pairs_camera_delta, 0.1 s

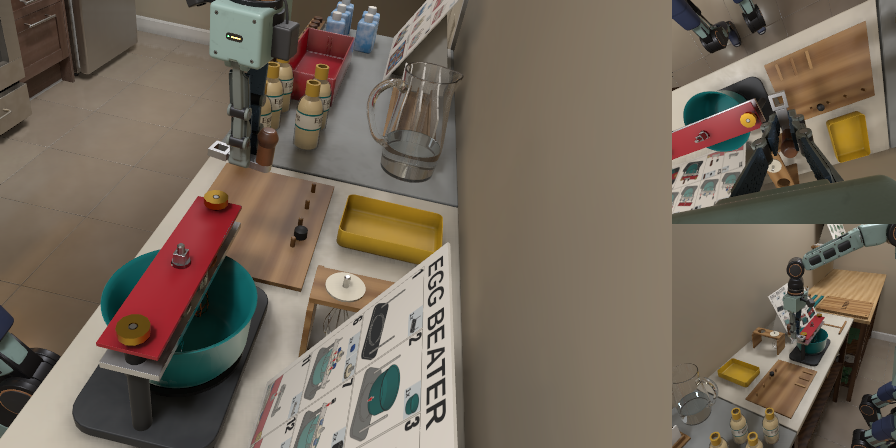R -117 -100 701, -15 80 58, 27 -53 80, 17. Base. Camera 1380, 15 -79 -59

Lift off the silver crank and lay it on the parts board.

position x=+8 y=-10 z=+52 rotation rx=+3.8 ry=-17.2 rz=-13.2 grip=-17 | base forward=+0 left=+0 turn_left=+0.0
